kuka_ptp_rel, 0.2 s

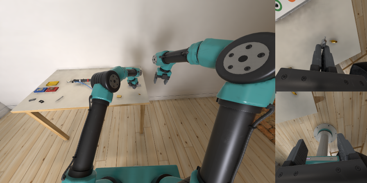R joints -15 26 96 -15 59 24, 617 -192 268, 5 13 -99, -3 -99 -13, 70. L joints -19 62 63 -10 54 -11, 781 6 82, 7 -22 -97, -58 -81 14, 5. Camera 53 -2 687, 74 -2 -68, -3 -100 0

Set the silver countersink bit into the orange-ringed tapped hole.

R: PTP_REL {A1 -0.28, A2 3.70, A3 -5.00, A4 3.27, A5 -1.43, A6 -1.12}
R: GRIP(66.6)
L: PTP_REL {A1 1.22, A2 -1.76, A3 0.69, A4 7.33, A5 -2.07, A6 -10.11}
L: GRIP(0.0)
